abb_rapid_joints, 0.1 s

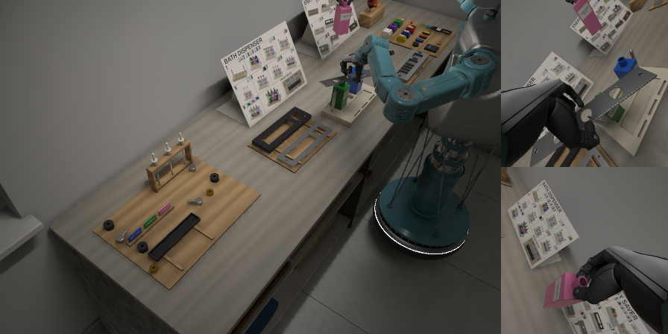R joints 122 35 -96 82 -94 70 -142, 616 -170 348, 0 0 -100, 98 20 0, 16, tips 15 31 124, 24 62 126, 7 62 125. L joints 91 57 -77 123 70 -66 34, 478 170 206, 0 0 -100, -83 56 0, 21, tips 17 -22 107, 18 -72 108, 6 -45 63. Torso joints 285. Base. Camera 246 1599 1139, 29 -63 -72, -91 -42 1
T_ROB_R: MoveAbsJ [122.1,35.0,-96.4,82.5,-93.9,70.0,-141.5], vmax, fine, tool0;
T_ROB_R: g_MoveTo 16.0;
T_ROB_R: Set_thumb [14.9,31.0,124.4];
T_ROB_R: Set_index [23.9,61.8,125.8];
T_ROB_R: Set_middle [6.8,62.2,125.0];
T_ROB_L: MoveAbsJ [90.7,57.3,-77.3,122.8,70.3,-66.1,34.0], vmax, fine, tool0;
T_ROB_L: g_MoveTo 21.1;
T_ROB_L: Set_thumb [17.3,-22.1,107.1];
T_ROB_L: Set_index [17.6,-71.8,108.1];
T_ROB_L: Set_middle [6.4,-44.5,63.1];
Set_torso [284.7];
Set_base [0.0,0.0,0.0];

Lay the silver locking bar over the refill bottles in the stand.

T_ROB_R: MoveAbsJ [122.4,34.4,-95.9,83.6,-93.5,70.2,-141.2], vmax, fine, tool0;
T_ROB_R: g_MoveTo 0.8;
T_ROB_R: Set_thumb [17.8,45.9,120.2];
T_ROB_R: Set_index [22.5,50.8,122.6];
T_ROB_R: Set_middle [6.8,59.3,123.8];
T_ROB_L: MoveAbsJ [90.7,57.4,-77.3,122.8,70.3,-66.1,33.9], vmax, fine, tool0;
T_ROB_L: g_MoveTo 6.1;
T_ROB_L: Set_thumb [18.5,-38.0,101.1];
T_ROB_L: Set_index [19.6,-57.0,101.9];
T_ROB_L: Set_middle [6.4,-44.6,63.0];
Set_base [0.0,-0.1,0.0];
